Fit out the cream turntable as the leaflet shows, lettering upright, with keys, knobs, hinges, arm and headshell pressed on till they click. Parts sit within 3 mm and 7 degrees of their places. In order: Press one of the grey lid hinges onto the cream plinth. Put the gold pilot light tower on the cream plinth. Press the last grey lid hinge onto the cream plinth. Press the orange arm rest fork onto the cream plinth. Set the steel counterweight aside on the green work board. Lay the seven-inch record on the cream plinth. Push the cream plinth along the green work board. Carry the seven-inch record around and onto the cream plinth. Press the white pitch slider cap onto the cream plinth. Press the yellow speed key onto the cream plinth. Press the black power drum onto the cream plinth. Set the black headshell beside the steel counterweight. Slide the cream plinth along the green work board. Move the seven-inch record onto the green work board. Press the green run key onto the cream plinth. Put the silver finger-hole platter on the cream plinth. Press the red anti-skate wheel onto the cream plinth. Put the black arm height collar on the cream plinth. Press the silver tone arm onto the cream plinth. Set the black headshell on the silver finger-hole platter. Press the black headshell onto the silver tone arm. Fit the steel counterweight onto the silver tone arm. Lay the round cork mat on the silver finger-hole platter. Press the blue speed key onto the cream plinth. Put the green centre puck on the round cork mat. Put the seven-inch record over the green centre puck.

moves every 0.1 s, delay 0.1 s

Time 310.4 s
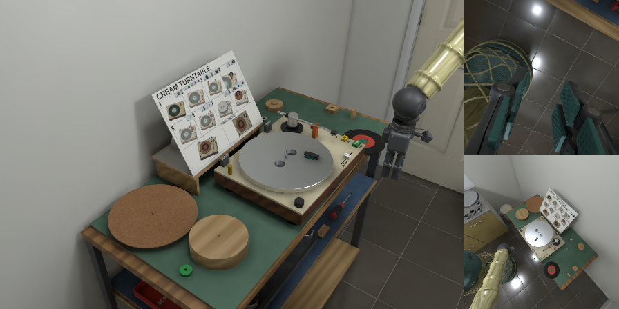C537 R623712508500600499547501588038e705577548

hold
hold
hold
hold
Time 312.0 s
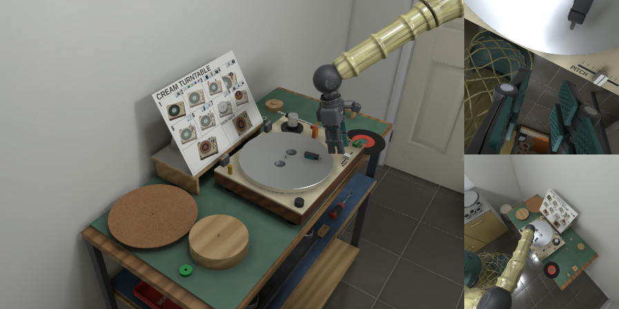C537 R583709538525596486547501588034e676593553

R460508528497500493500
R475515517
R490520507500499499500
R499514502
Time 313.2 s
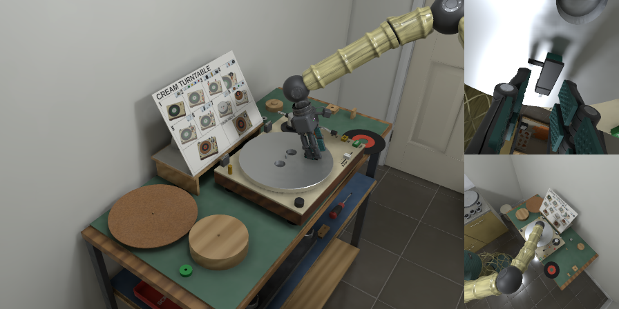C537 R571724548533593483547500588034e656608553

hold
hold
hold
R500499500500500500466
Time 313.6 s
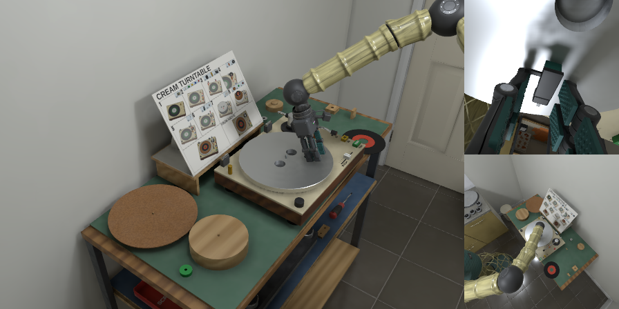C537 R571726548533593482547500588034e656610554

hold
hold
R500500499
hold
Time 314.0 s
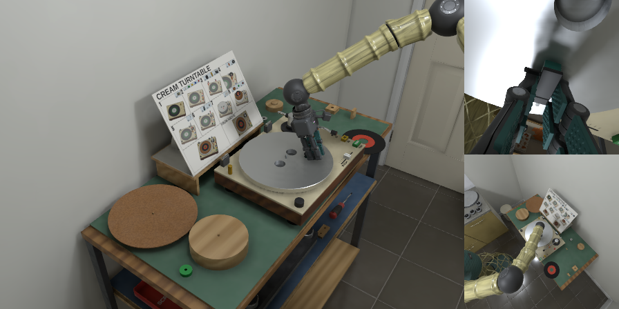C537 R571726548533593482547500588017e656610554

hold
R501494500500502501500
R502483501499504502500
R504479503496510505500
R507487504492520511500e544502522
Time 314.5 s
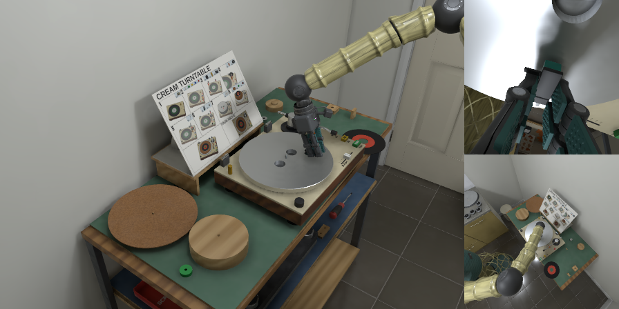C537 R572722548529593480551503586017e658608554

R508495506487530515500e561512531
R509498507483536517500e572520534
R508497507481539518500e578526532
R507497506480542518500e581529527
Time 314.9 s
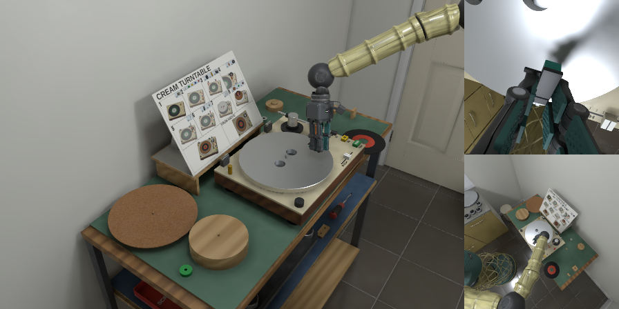C537 R575719551494590457579530553017e681611564

R507496506479544517500e579529520
R507496507477545516500e577530514
R507497507476545515500e574536510
R507498507475542514500e568546508
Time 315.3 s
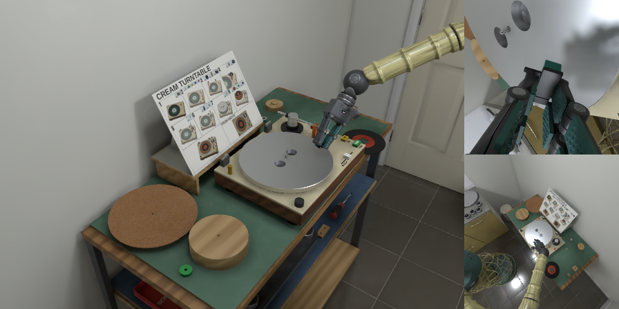C537 R578718554443567452581557483017e714622573

R507497507475538513500e562553505
R507497507477532510500
R506498506482523507500
R505499504485518504500
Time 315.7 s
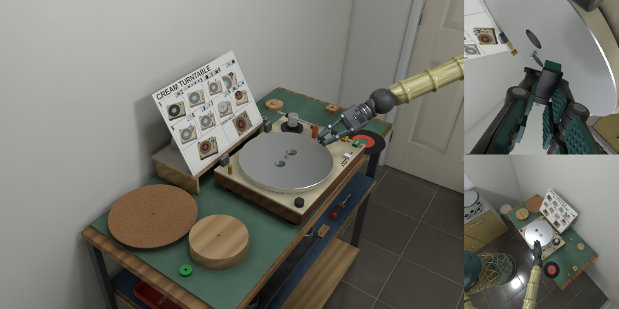C537 R581717557414542472548552429017e739641575

R504499503485517504500
R506499505482519503500
R509498507478523501500
R510498508476525499500
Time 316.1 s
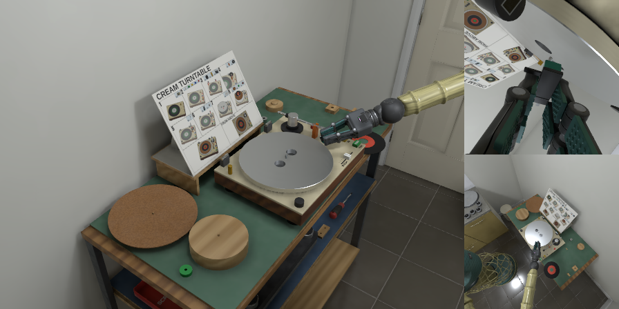C537 R583716560406533488523533408017e749655574

R510498508476525496500
R509498508479523493500
R508499507483520489500
R508500506485518486500
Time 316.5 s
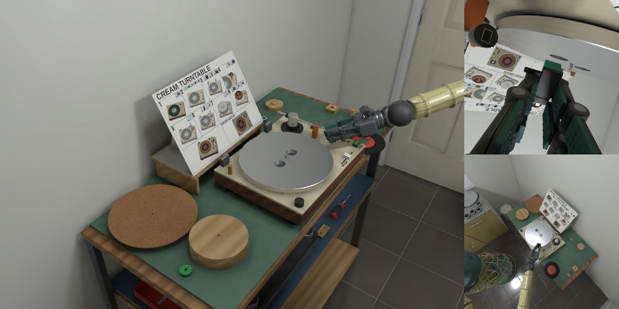C537 R588716563408539510489500401017e755659572

R508500506488517483500
R508500506490516479500
R508500506491515476500
R509500507492514472500
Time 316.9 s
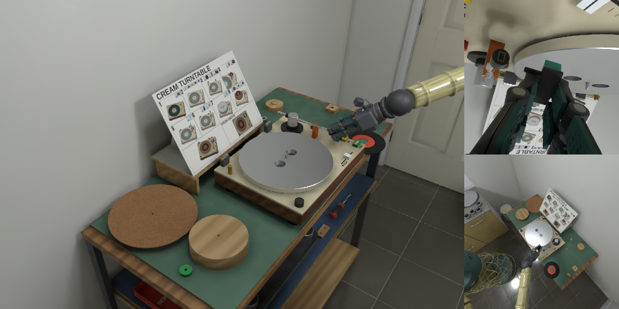C537 R592716567429567522460488409017e747645573

R511499507494514470500e460465503
R511498508495513473500e463471502
R510499507495511479500e468476500
R508500506496509486500e480484500
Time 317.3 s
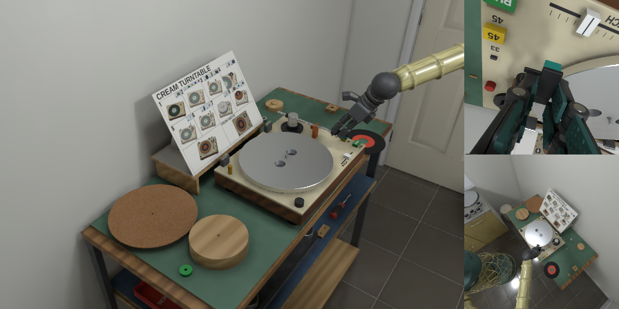C537 R597716569460588525443497418017e736635574

R506505505497506492500
R503514504
R502517502
R501510501
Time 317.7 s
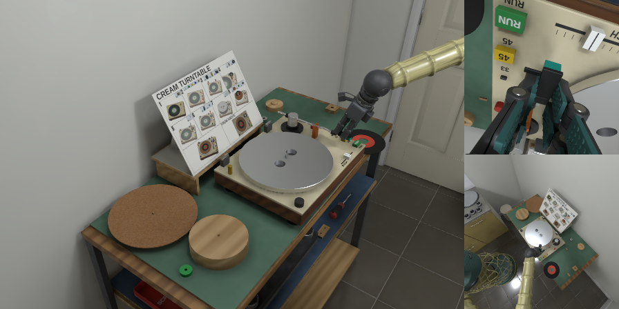C537 R600720571472593523437500422017e730632574

hold
hold
R499499499
hold
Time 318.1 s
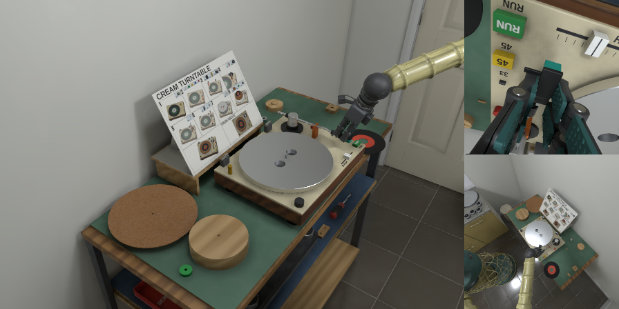C537 R600722571471593524437500422017e730633575

hold
R501501502501500502500
R503501504502500504500
hold
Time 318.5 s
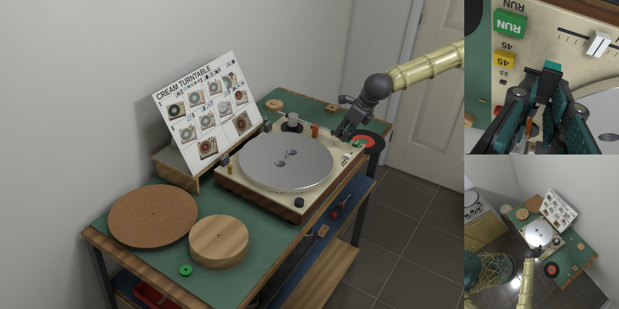C537 R600722572469592525437500422017e731633575

hold
hold
hold
R499500500
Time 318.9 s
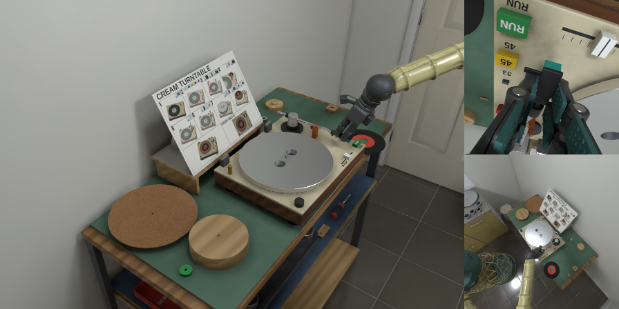C537 R600722573468591525437499422017e733634575

R498500502
hold
hold
hold
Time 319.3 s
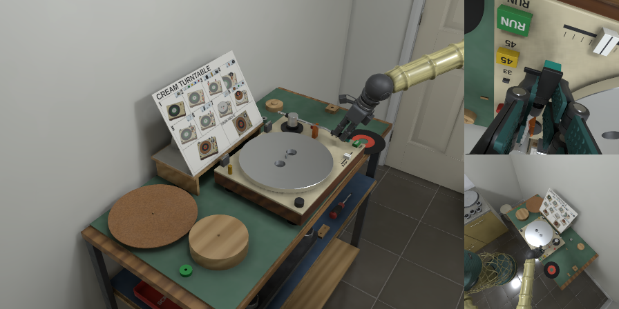C537 R600722573468591525437499422017e732634575

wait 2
R499500500
R497500501
R496500502
R496500503
R496500503
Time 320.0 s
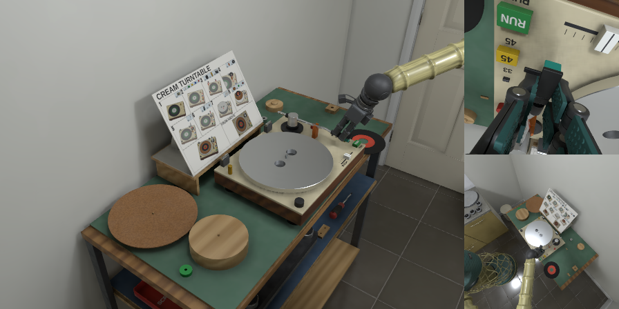C537 R599722574468591525437499422017e731634575

R496500503
R496500503501500501500
hold
hold
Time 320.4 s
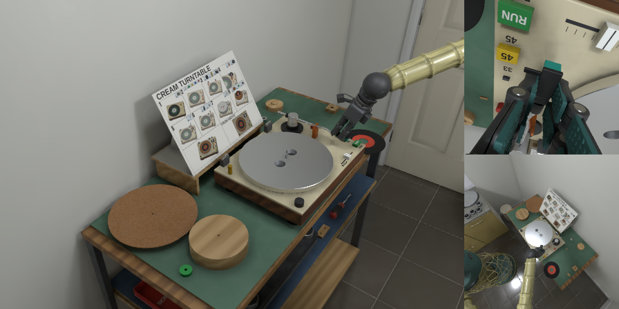C537 R599722574469592524437499422017e730633575

R497501502
R498501501501500502515
hold
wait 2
R500497499
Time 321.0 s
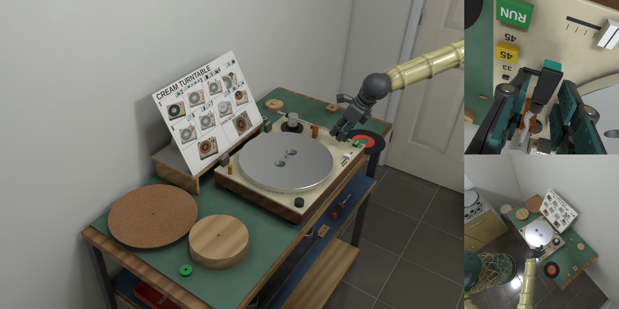C537 R598722575468591525437499422032e730634575

R501487499
R500477499
R500473499
R500477499
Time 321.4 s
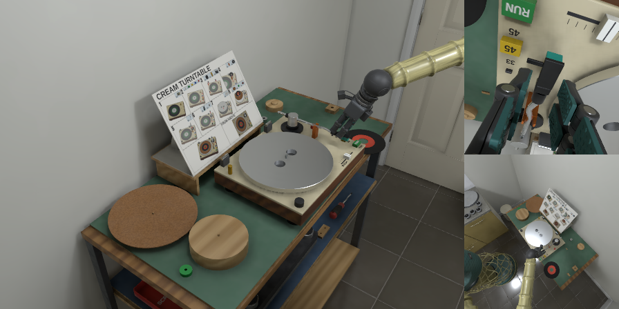C537 R598717575467591525437499422032e732632574

R500487500
R499495500
hold
hold
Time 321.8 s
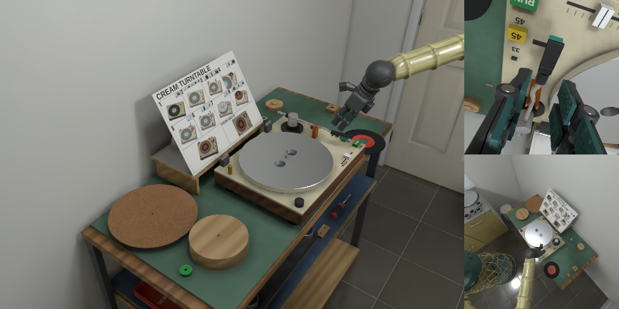C537 R598711575467591525437499422032e733630574

hold
B506500500
B517500500
R498502501 B529500500
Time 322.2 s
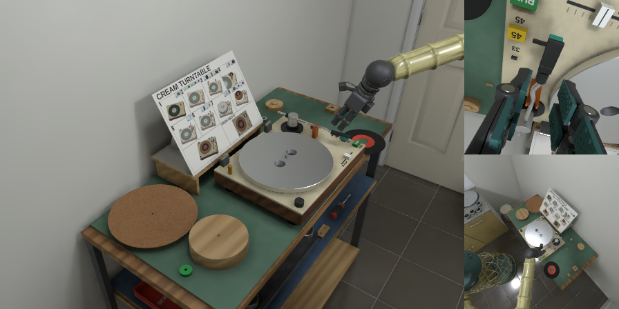C537 R597710575467591525437499422032e730630576

R497503502500500499500 B539500500
B548500500
B556500500
B560500500
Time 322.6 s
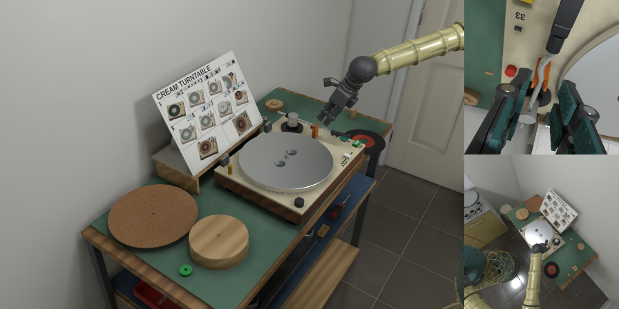C537 R585711585468591525437499422032e719630584

B562500500
B561500500
B558500500
B552500500
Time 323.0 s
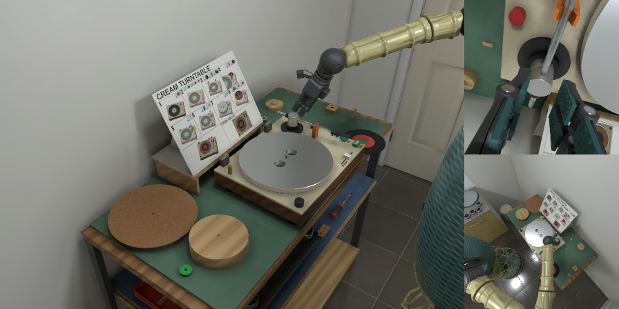C537 R564711601468591525437499422032e699630600

B544500501
B534500501
B522500500
B510500500
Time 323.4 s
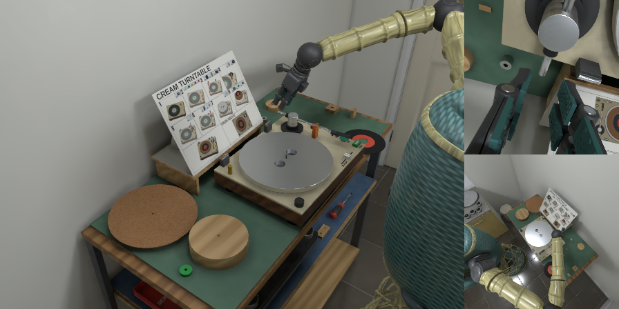C537 R548712613468591525437499422032e683630612

hold
hold
hold
hold
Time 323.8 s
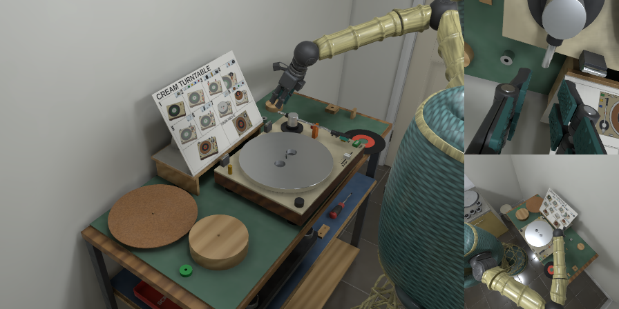C537 R547711614468591525437499422032e681630614

hold
hold
hold
hold
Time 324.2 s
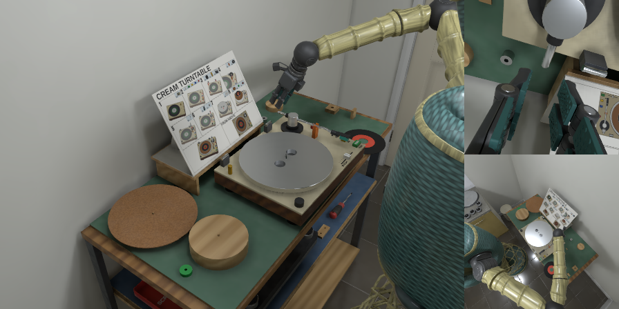C537 R547711614468591525437499422032e681630614

hold
R498502505503500510500
R496505511507501520513
R497507514507502525500
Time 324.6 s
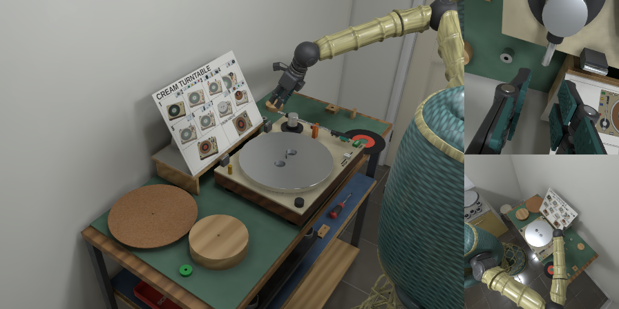C537 R546711615463589527438498422032e684631614

R495506515506501527500
R494506514506501527500
R495506514506499524500
R496506514505497521500
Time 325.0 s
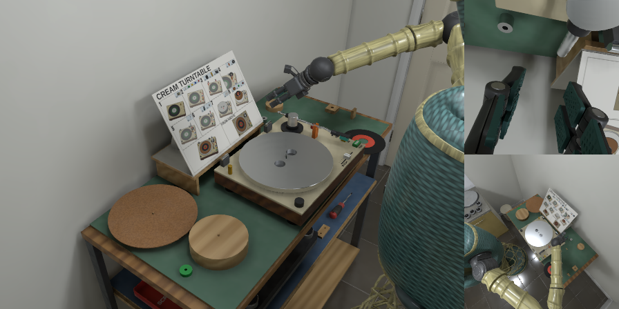C537 R544715622435566536439482423045e697644613

R496506514504496520500
R496507514504494518500
R496508516506491514500
R496508517507488511500
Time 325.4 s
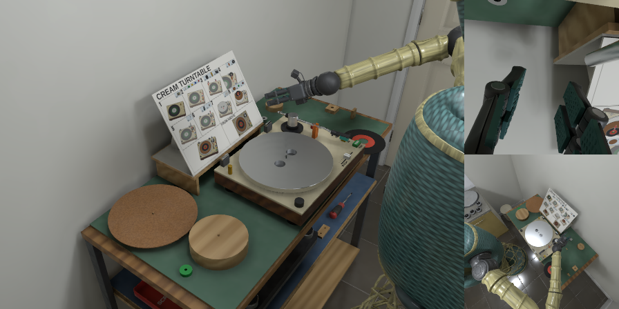C537 R542717628417543536450472418045e704656612

R495510519508483507500e504516498
R494513521510475500500
R495513518510475494500
R498508512508481492500
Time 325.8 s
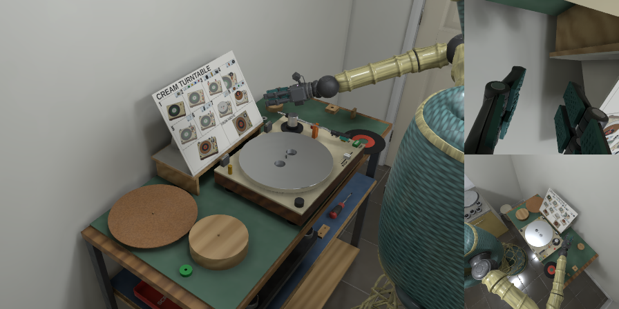C537 R540722637407532517476479405045e705662611

R499503507507486492500e488485504
R499503505506488492500e486490504
R498505506506486490500e481487505
R498506509509481487500e474480506
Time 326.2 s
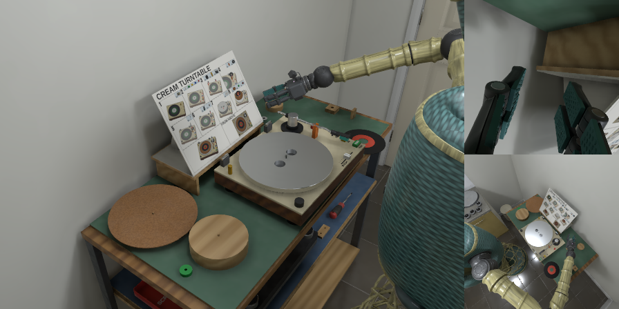C537 R539725641409542498498491400045e700658613

R497510512510478485500e468486507
R496512516507477488500e462497508
R496518515503482492500
R497525511501490496500
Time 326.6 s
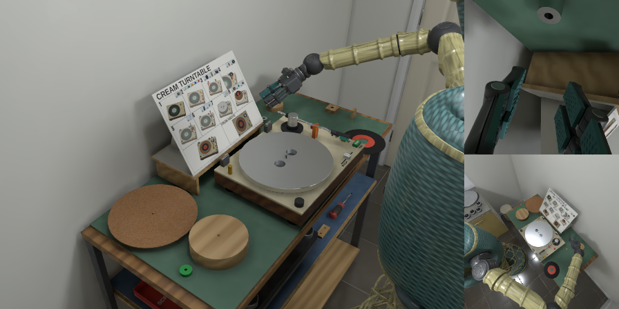C537 R538729646423559478528501404045e687653616

R498528506500497499500
R499526502
R500519499
R500509499
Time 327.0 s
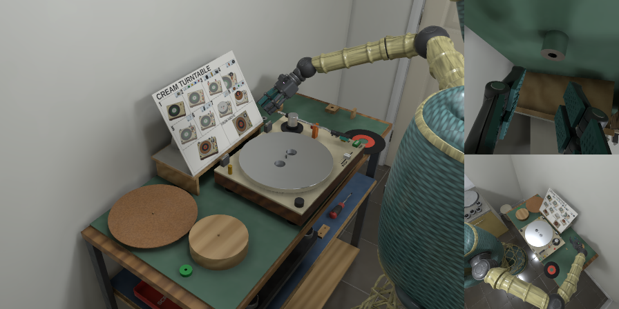C537 R538741650427562471537500407045e679658617

hold
hold
R497507497
R494516495
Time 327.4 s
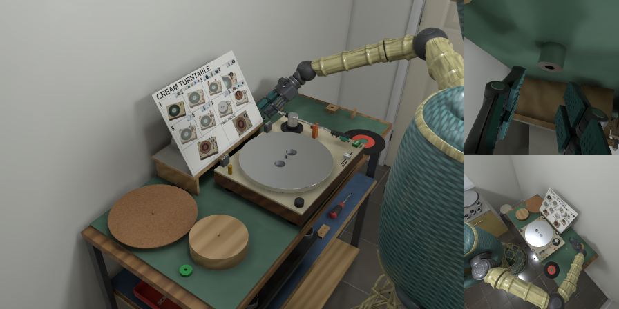C537 R538743650427562471536500407045e679659618

R495519496
R498516499e496513500
R500509500e499508500
R501503499
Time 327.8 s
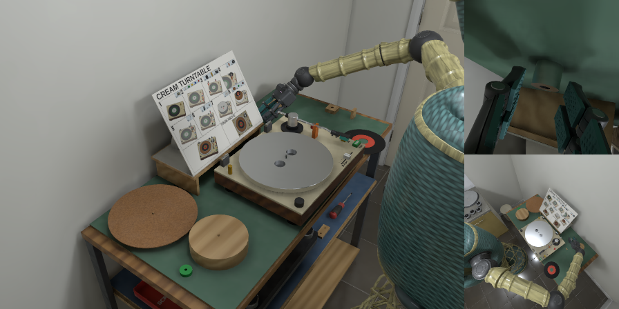C537 R536750649427562471537500407045e676663618

hold
hold
R500499500500500500460
R500499500500500500460
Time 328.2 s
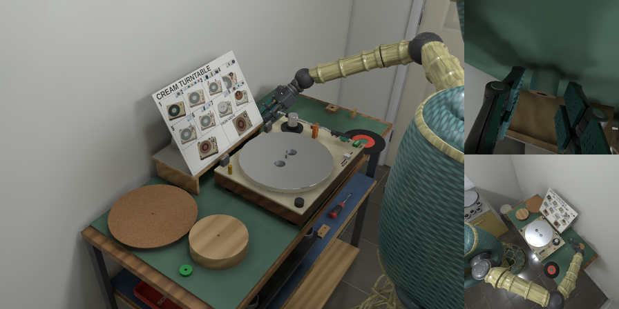C537 R536751648427562471536500407045e676663618

R499499499500500500461
R499499499
R500497499
R500487498501498501500
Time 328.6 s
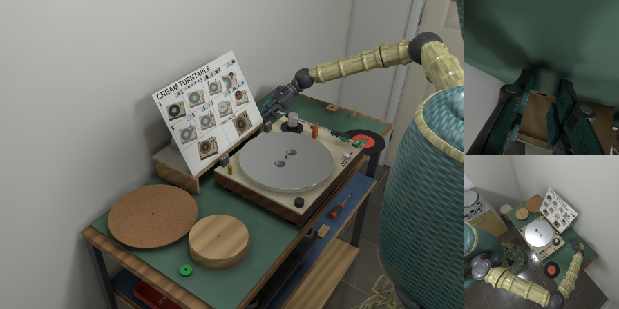C537 R536751649427562471536500407026e676663618

R500478496504495501500
R500480495513486503500
R500488494520476506500
R500494493523471507500e496505501
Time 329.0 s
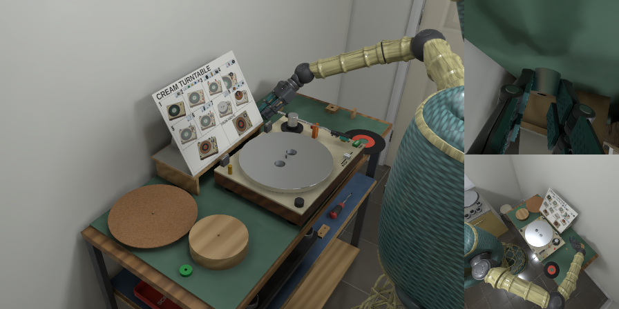C537 R536745648428563470545509411026e677660618

R501495493523470507500
R501495493522470508500
R500493492521469509500
R499494491520469510500
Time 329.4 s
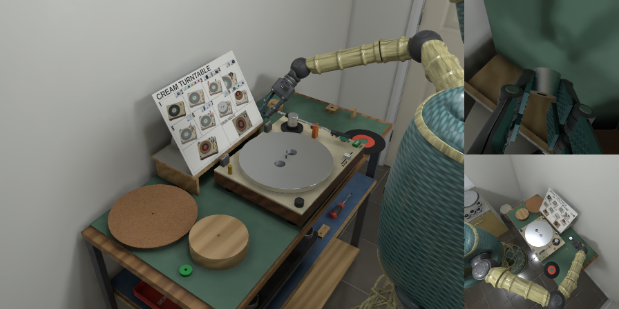C537 R537743645437567462575541448026e675661618

R500495491520469510500
R501495492519468511500
R501494492518468511500
R500494492517468512500
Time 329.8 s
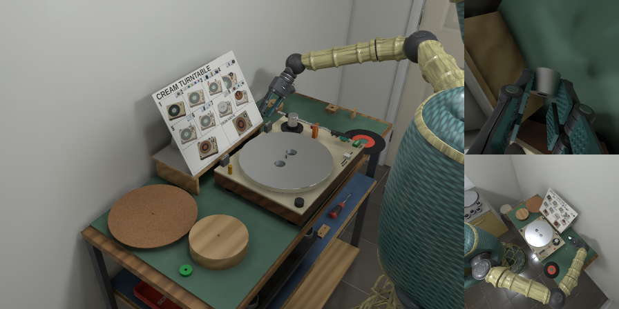C537 R537740641448571453578562508026e670662618

R500494491516467513500
R500495492515467513500
R500494493514467513500
R500494492513467514500
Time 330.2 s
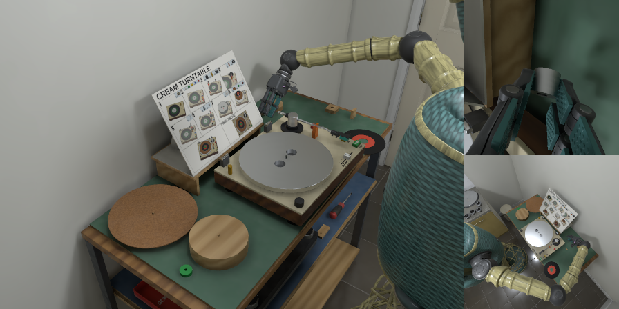C537 R537738638457574448554567550026e666662619

R500494492511467515500
R501494492510467516500e491516499
R501495492510466516500e492515499
R501496492509466516500e489508499
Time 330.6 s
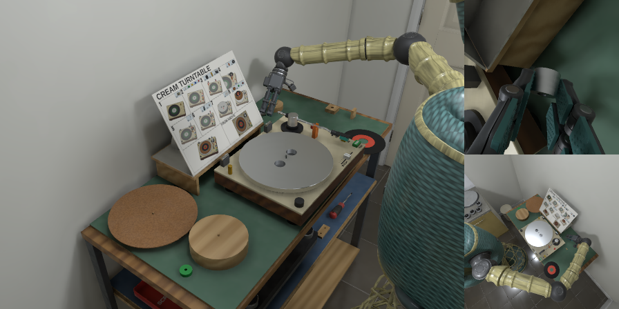C537 R537736635468575443507562578026e662665619

R499494492507466517500e487505499
R500495491506466517500
R500493492505467517500
R500493493504467518500
